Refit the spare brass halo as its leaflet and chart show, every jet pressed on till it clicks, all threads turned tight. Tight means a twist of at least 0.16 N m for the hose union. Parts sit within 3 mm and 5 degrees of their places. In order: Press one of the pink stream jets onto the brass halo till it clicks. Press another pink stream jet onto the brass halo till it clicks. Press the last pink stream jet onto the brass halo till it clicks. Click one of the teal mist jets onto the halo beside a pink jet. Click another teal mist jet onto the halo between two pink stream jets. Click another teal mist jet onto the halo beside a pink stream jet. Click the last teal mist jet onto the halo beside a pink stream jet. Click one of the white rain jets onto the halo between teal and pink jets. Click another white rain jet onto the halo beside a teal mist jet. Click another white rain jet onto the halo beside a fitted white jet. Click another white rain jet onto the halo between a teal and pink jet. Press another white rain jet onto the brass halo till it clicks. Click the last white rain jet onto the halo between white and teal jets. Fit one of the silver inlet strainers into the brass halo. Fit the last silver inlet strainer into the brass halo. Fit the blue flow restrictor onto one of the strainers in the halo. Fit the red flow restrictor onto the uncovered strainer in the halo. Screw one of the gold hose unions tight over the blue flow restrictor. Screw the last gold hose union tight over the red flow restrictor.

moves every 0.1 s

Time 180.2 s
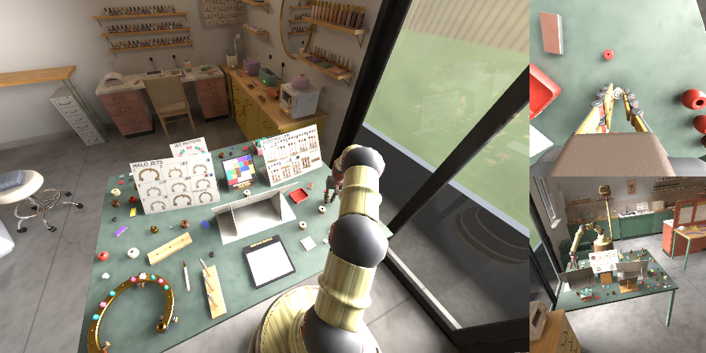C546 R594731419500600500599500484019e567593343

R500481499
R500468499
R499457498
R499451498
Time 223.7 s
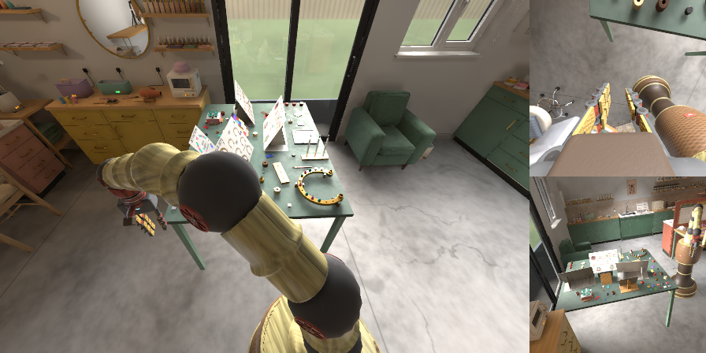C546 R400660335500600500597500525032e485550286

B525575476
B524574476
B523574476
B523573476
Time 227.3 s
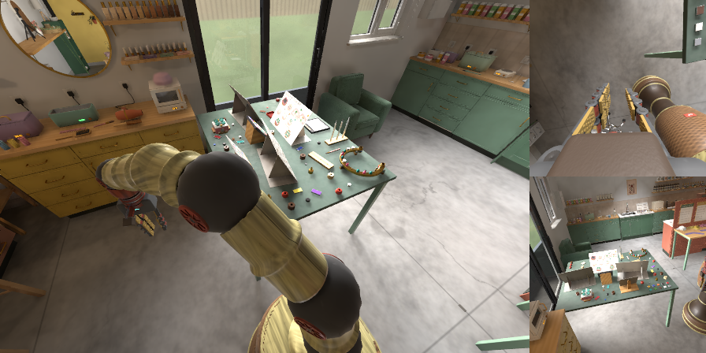C546 R399660334500600500597500525032e484550286

B502518484
B503521481
B504525477
B505529474
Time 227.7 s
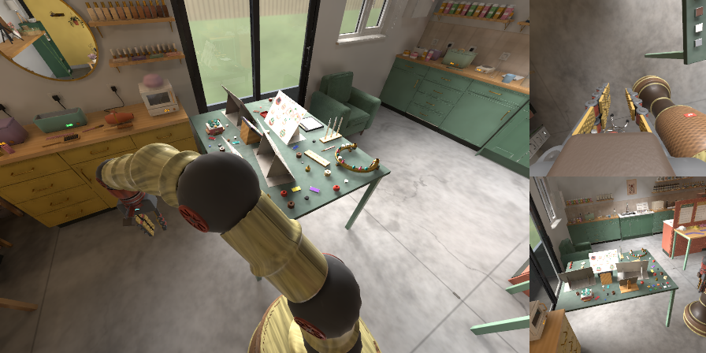C546 R399660334500600500597500525032e484550286

B505533471
B506536468
B506539465
B507543462
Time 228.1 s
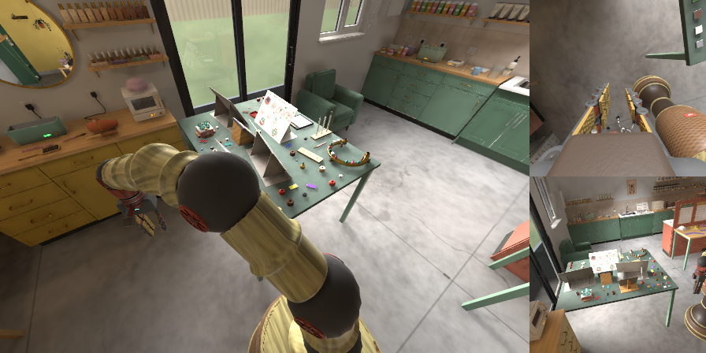C546 R399660334500600500597500525032e486550286

B508546459
B508548456
B509551454
B510554452
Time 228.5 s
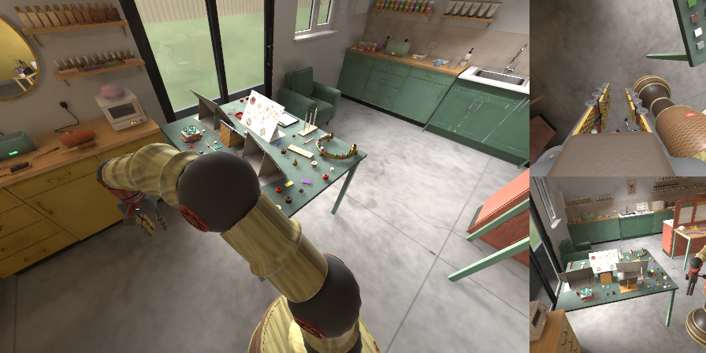C546 R399660335500600500597500525032e484550286

B510556450
B510558448
B511560446
B512562444
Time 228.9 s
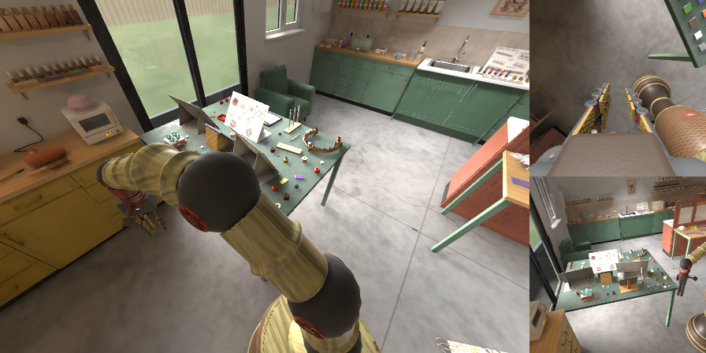C546 R399660335500600500597500525032e487550286

B512564442
B512565441
B512566440
B512567440
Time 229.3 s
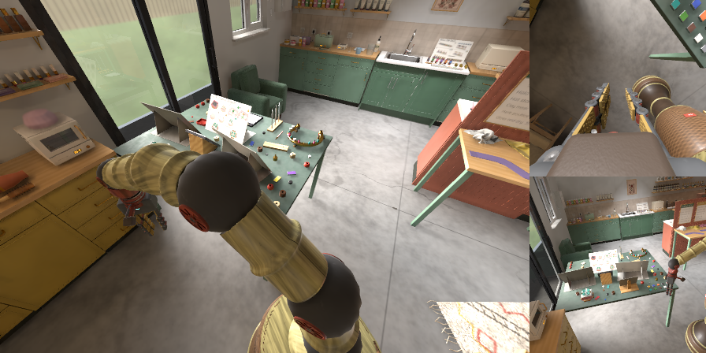C546 R400660335500600500597500525032e485550286

B513568439
B513569438
B513569438
B513569438
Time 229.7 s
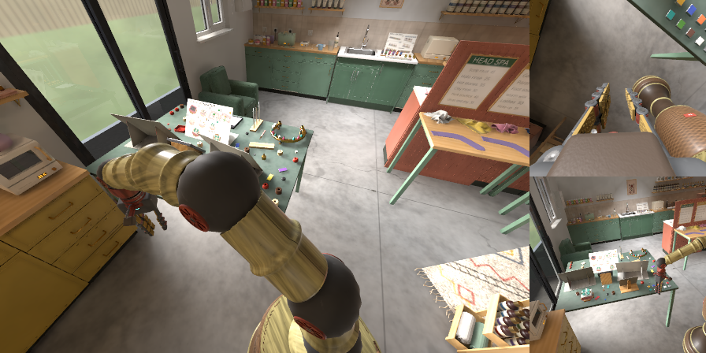C546 R400660335500600500597500525032e485550286

B513569438
B513569438
B513568439
B513567440
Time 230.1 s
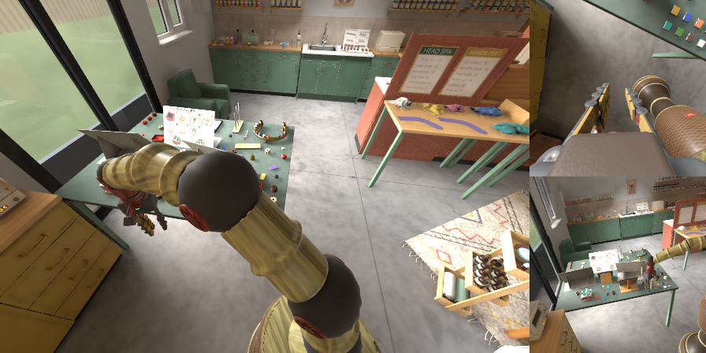C546 R400660335500600500597500525032e488550286

B512566440
B512565441
B512564443
B512562445
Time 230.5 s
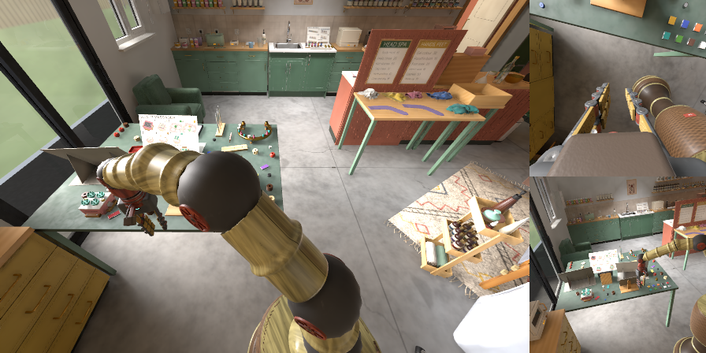C546 R400660335500600500597500525032e487550286

B511560446
B510558448
B510556450
B509553452
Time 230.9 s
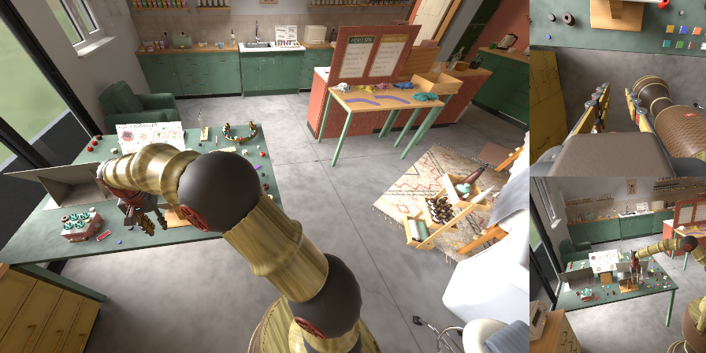C546 R400660335500600500597500525032e487550286

B509551454
B508548457
B508545459
B507542462
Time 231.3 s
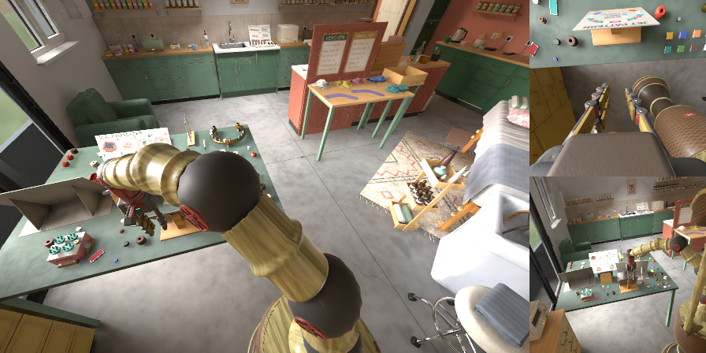C546 R400660335500600500597500525032e486550286

B507539465
B506536468
B505532471
B504529475
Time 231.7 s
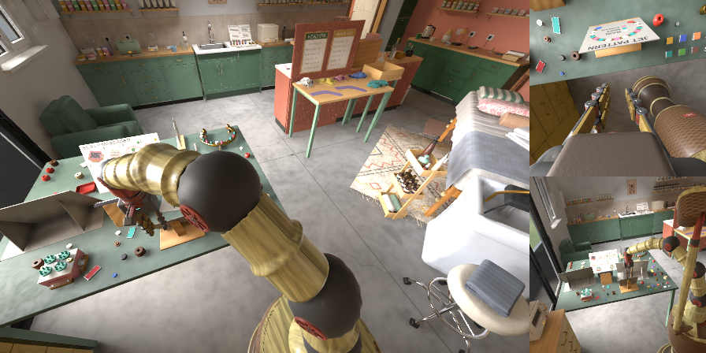C546 R400660335500600500597500525032e487550286

B504525478
B503521481
B503517484
B502514488
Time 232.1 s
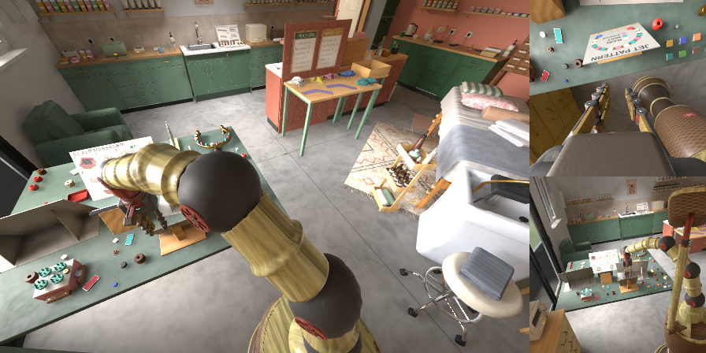C546 R400660335500600500597500525032e486550286

B501510491
B501506495
hold
B504505500
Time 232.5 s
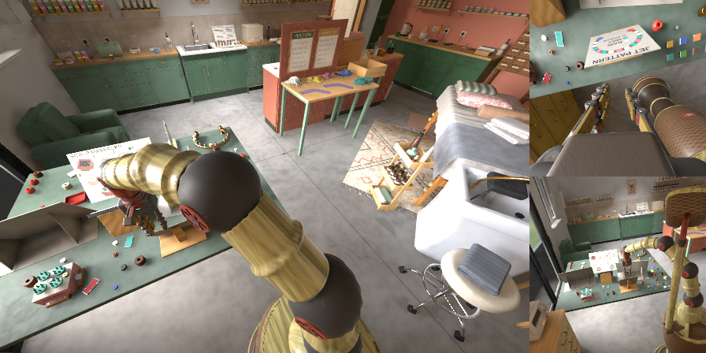C546 R400660335500600500597500525032e486550286

B508513500
B514522500
B520530500
B525537500
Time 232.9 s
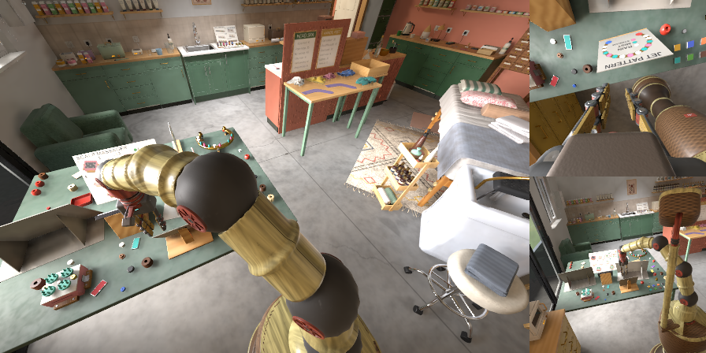C546 R398660335500600500597500525032e482551286

B529544500
B533549500
B536553500
B538556500
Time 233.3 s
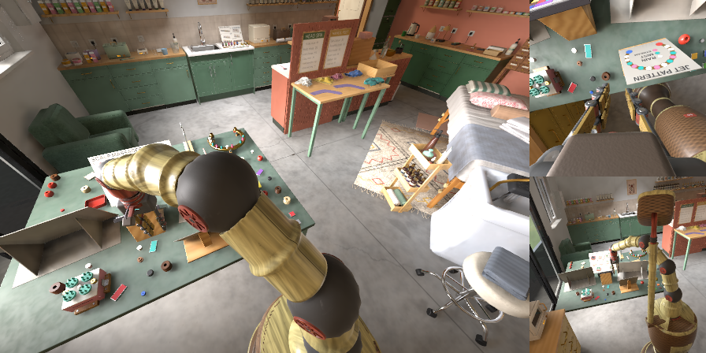C546 R399660335500600500597500525032e487551285

B539559500
B539559500
B539559500
B538557500
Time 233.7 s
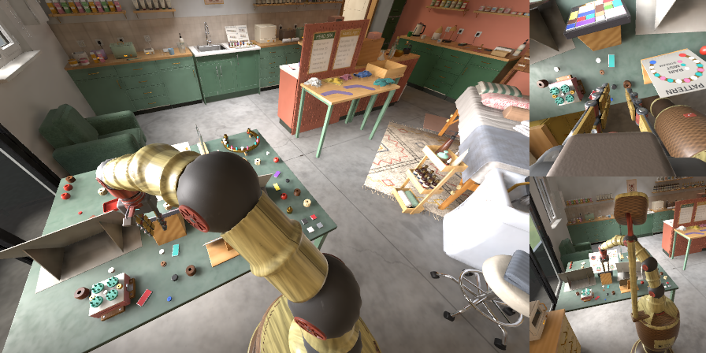C546 R400660334500600500597500525032e489550285

B535553500
B532548500
B529543501
B525538501
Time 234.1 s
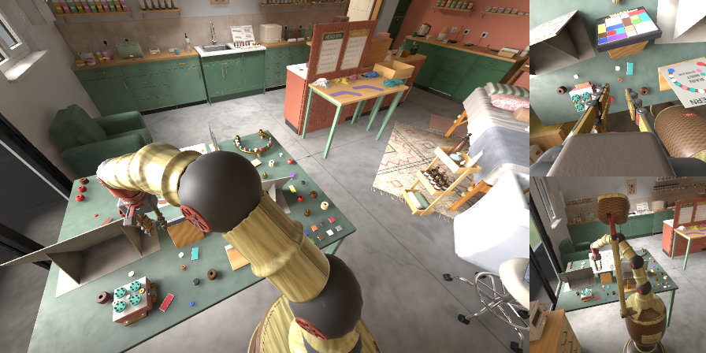C546 R401660334500600500597500525032e489550285

B520530500
B514522500
B509513500
hold
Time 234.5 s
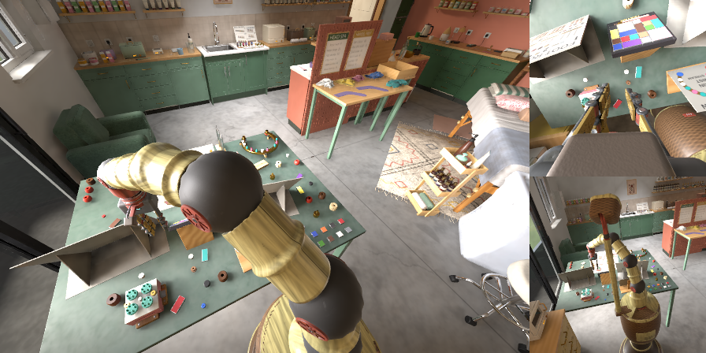C546 R401660334500600500597500525032e488550285

hold
hold
hold
hold
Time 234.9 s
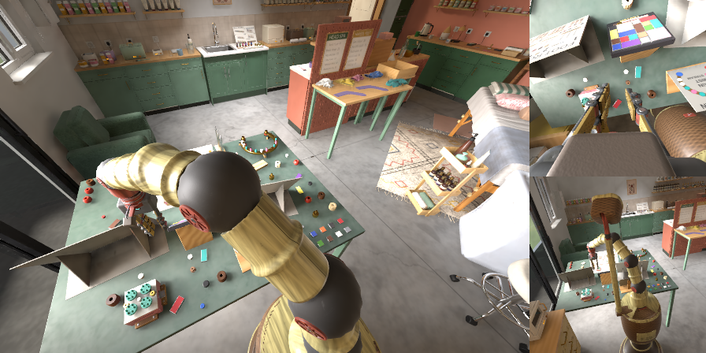C546 R400660334500600500597500525032e485550286

hold
hold
hold
hold
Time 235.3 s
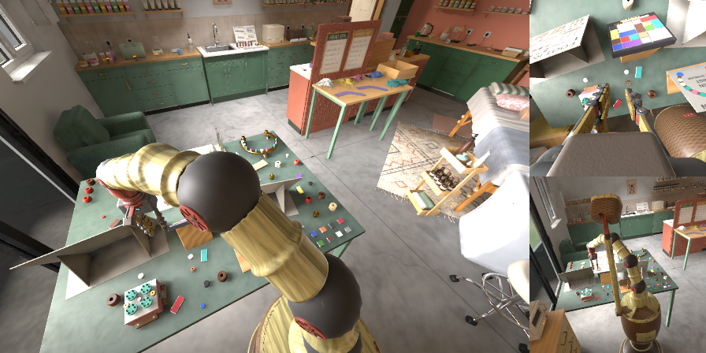C546 R400660334500600500597500525032e485550286

hold
R500499499500499500500
R495505496500495500500
R489512493500490500500
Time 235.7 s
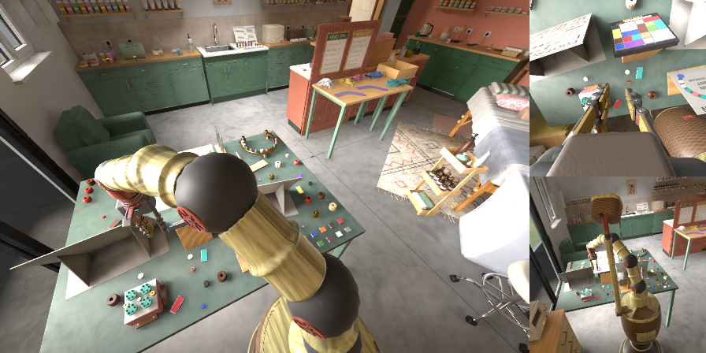C546 R399661334500600500596500528032e484551286

R483519490500486500500
R478522488500482500500
R476524486501480500500
R476524486501480501500
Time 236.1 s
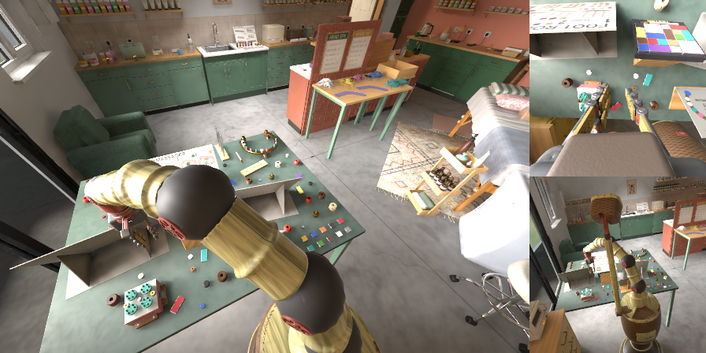C546 R388672329501600500584499554032e476557286

R477524487500481501500
R478524487500481501500
R477524487500480501500
R476524487500480501500
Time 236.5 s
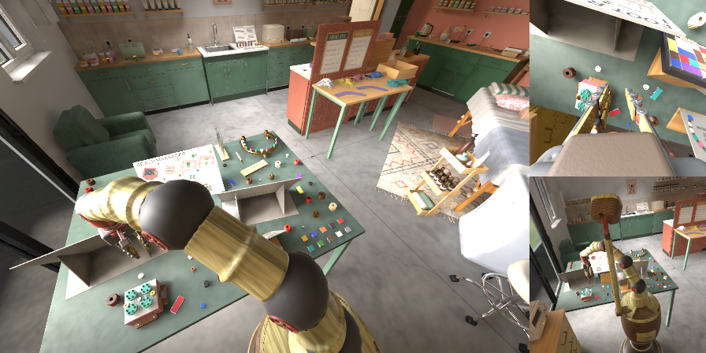C546 R379682324500600500568500573032e466565286

R476524487500481500500
R476524486500481501500
R477524487500480501500
R478525487500481501500
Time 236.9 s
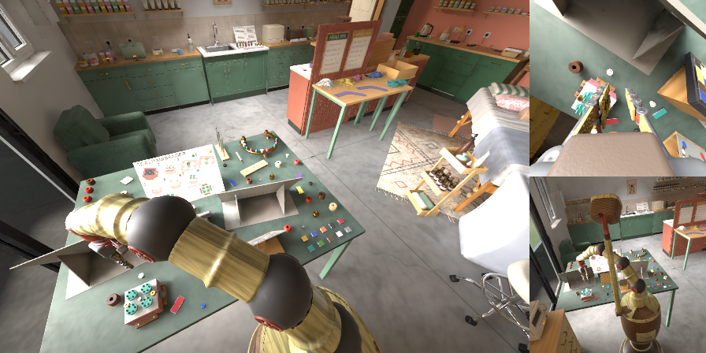C546 R369693319501600500545500589032e457574286

R479531488500482501500
R482537490500485501500
R489540493500491501500
R497537497
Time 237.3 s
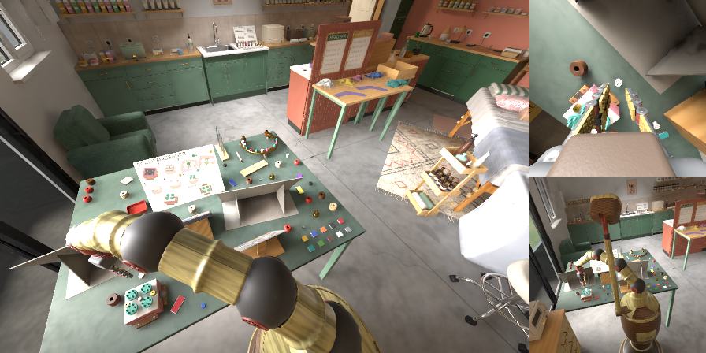C546 R361710315501600500525500597032e449587286

R502528500
R503517500501500501500
R502509500
R502505499
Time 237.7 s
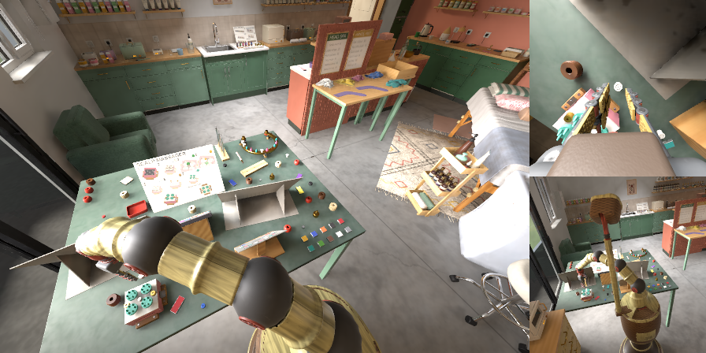C546 R361718315500600500524500597032e446592286

R501502500
hold
hold
hold
R502508499
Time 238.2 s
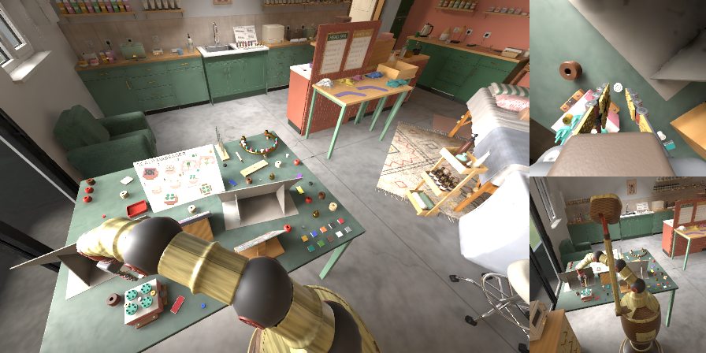C546 R361719315500600500525500597032e446592286

R503519500
R503525500
R502521500
R502513499
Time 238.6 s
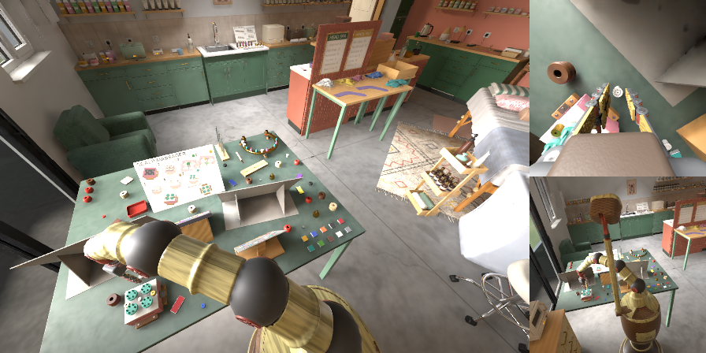C546 R362728315500600500525500597032e444598287

R503507499
hold
R502499500
hold
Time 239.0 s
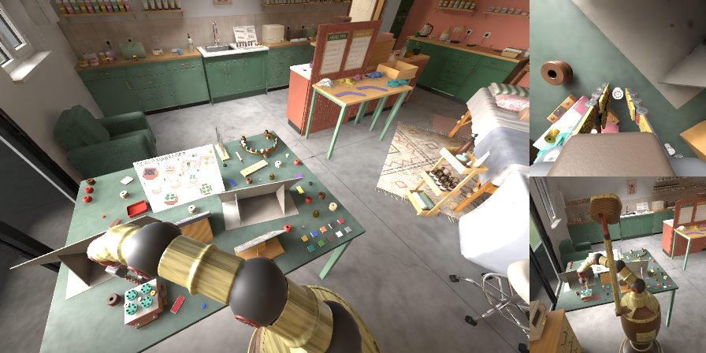C546 R362730315500600500525500597032e444599288

hold
R501498499500500500468
hold
hold
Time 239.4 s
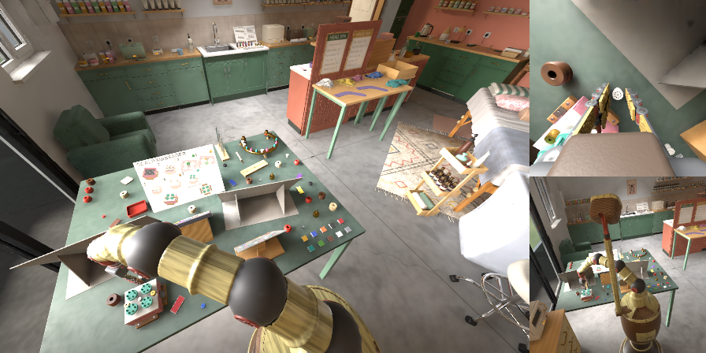C546 R362731315500600500525500597032e444599288

hold
hold
hold
hold
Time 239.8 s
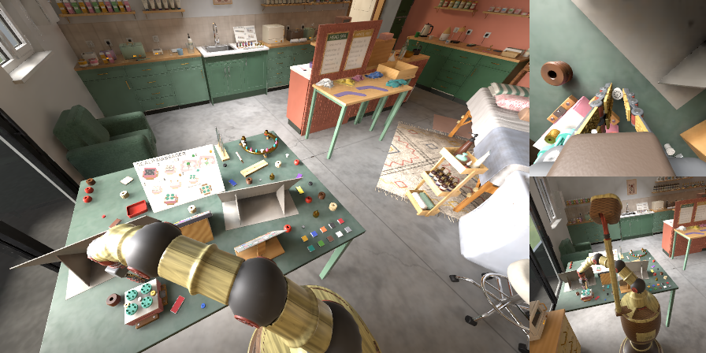C546 R362731315500600500525500597020e444599288

hold
hold
hold
R501496500
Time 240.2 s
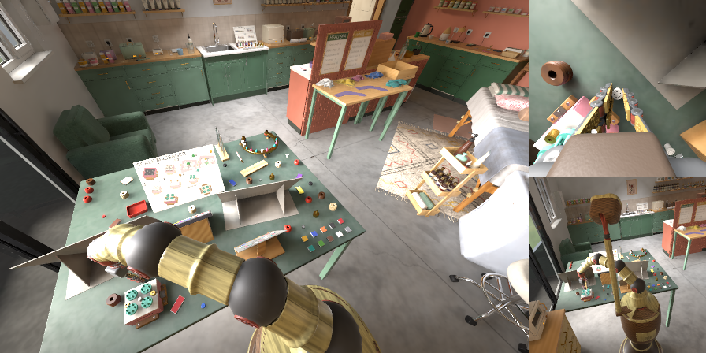C546 R362731315500600500525500597019e444599288

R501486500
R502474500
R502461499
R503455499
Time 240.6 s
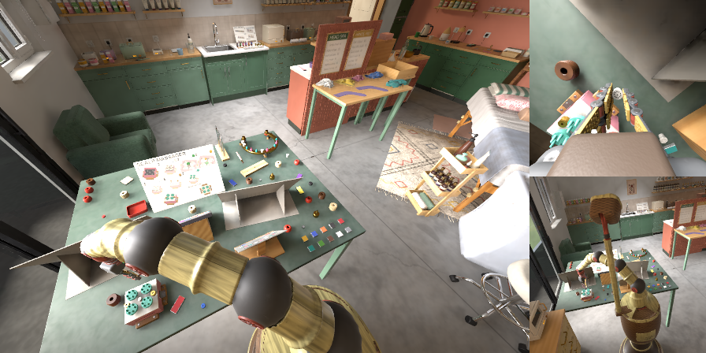C546 R362722315500600500525500597019e446593287

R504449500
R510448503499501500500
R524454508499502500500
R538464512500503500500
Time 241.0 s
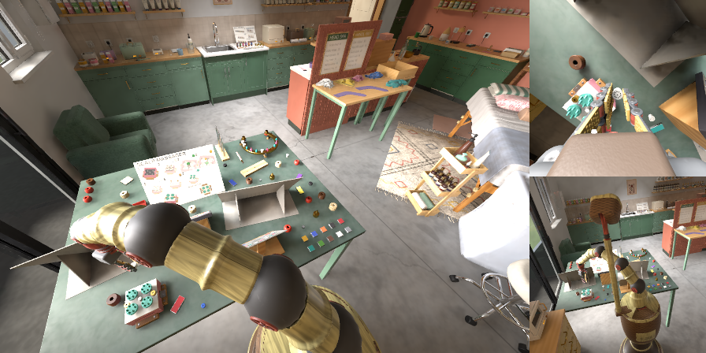C546 R366702317499600500526500597019e454579286

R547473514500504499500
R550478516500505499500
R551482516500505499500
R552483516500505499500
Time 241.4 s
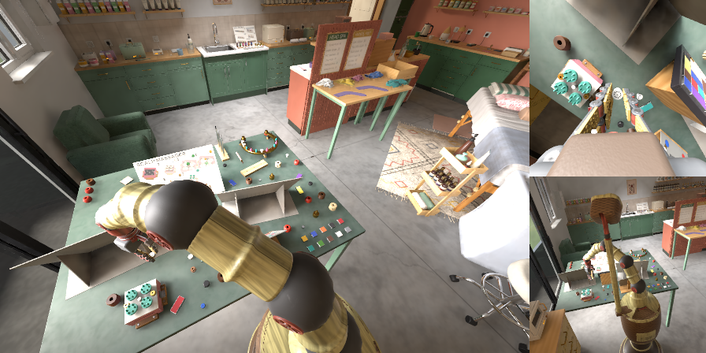C546 R388692324499600500533500594021e468565287

R552483516500505499500
R552482516500505499500
R552482517500505499500
R552482517500505499500
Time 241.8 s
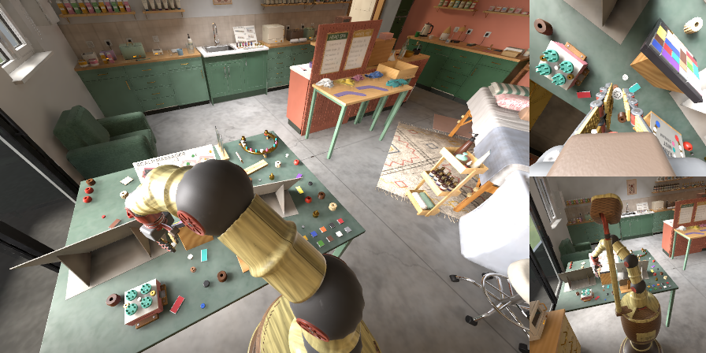C546 R409685331499600500540501592019e482555287

R552483517500505499500
R551482517500505499500
R551482517500504499500
R552482516500504498500
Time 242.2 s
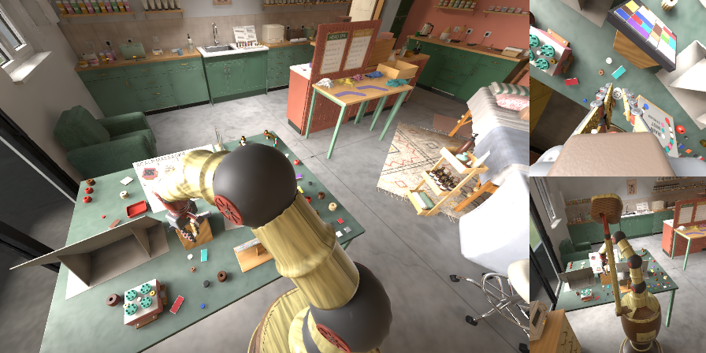C546 R430678338499600500546501589019e496547286

R552482516500505498500
R552482517501505499500
R552482517501505499500
R552482517500505499500
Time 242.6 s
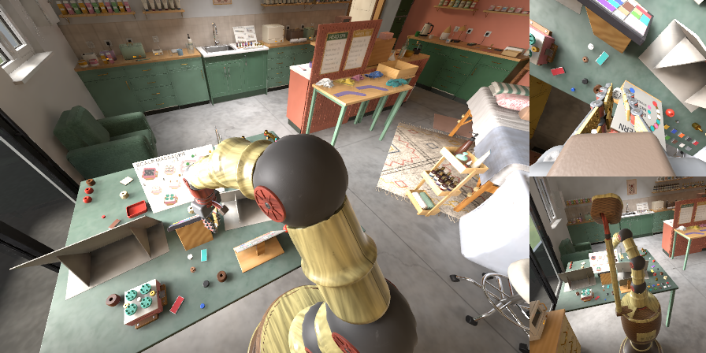C546 R451671345499600500552500585019e509542282

R552482517500505499500
R552482518500505499500
R551482517500505499500
R550483516500504499500
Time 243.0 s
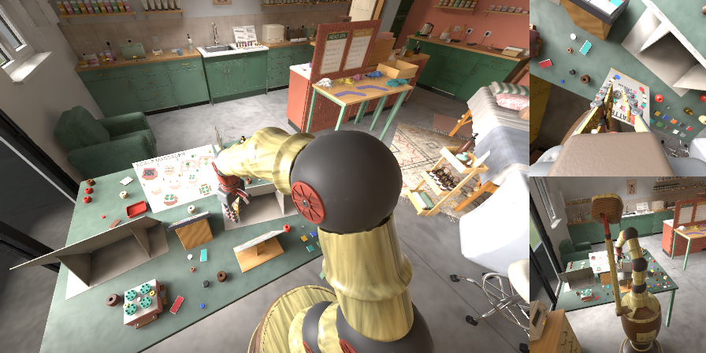C546 R471664352499600499558501581019e520538279

R544485514501504499500
R535487512501503499500
R524492508500502498500
R514495505
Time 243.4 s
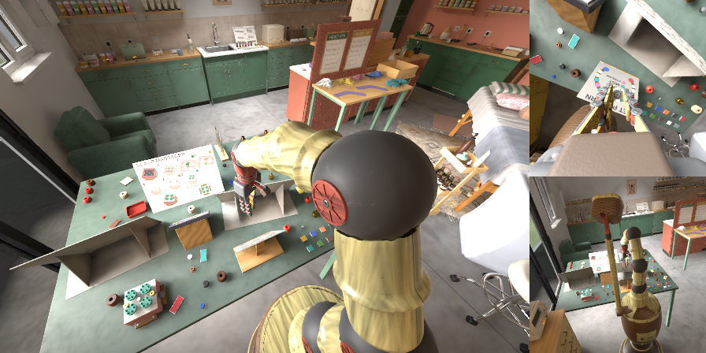C546 R483660356499600500561501579019e525537276

hold
R502498500
hold
hold
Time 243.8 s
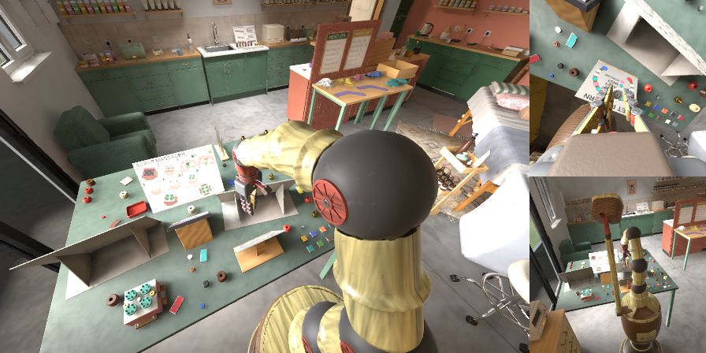C546 R485660356500600500561500579019e525536276

hold
B499498501
B498495502
B496490503
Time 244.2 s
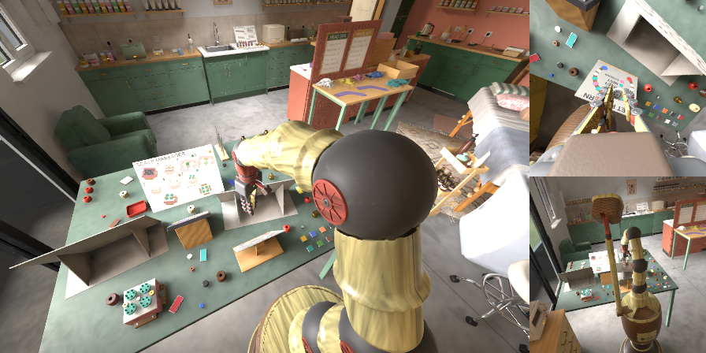C546 R485660356501600500561500579019e526536276

B494486504
B491482506
B490478507
B488474508
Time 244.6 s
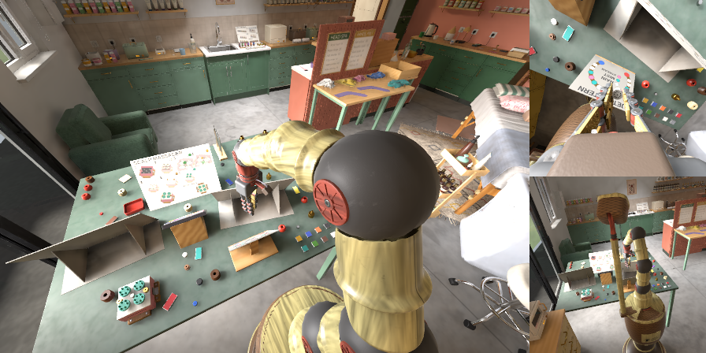C546 R485659356500600500561500579019e525536276

B487471510
B485467511
B484464512
B482461513
